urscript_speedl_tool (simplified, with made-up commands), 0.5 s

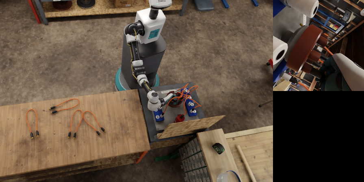R 463 1391 620, 94 18 -27, 28 0 96, 0, tips 11 55 103, 20 44 106, 7 45 62, -10 43 56, -22 41 51. Base. Camera 2387, 9 89 45, 100 -10 0

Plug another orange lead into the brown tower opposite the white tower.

speedl(in_tool([-0.004, 0.002, -0.002, 0.01, 0.00, 0.01]), a=5)
rq_move(255)
set_thumb([0.000, 0.000, 0.000])
set_index([-0.001, 0.002, 0.005])
set_middle([0.000, 0.000, 0.000])
set_ring([0.000, 0.000, 0.000])
set_little([0.000, 0.000, 0.000])
set_base([0.000, 0.000, 0.000])
